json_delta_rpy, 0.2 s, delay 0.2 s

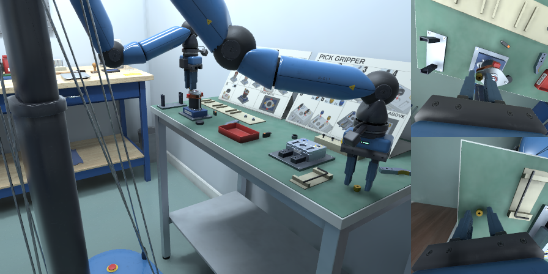R 386 -659 25, 0 0 -100, -17 98 0, 34. L 492 98 123, 0 0 -100, -5 -100 0, 23. Base. Camera -318 -892 380, 63 69 -36, 74 -67 1

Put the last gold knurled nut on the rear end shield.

{"right": {"position": {"x": -0.2, "y": 0.1, "z": -0.3}}}
